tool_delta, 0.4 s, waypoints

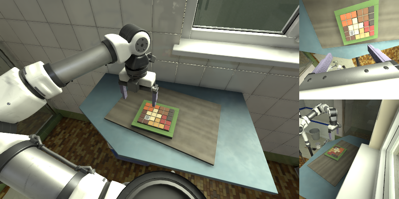R -40 368 348, 0 100 0, 94 0 -33, 110. Base. Camera 555, 0 73 68, 100 0 0

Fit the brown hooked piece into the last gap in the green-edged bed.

done
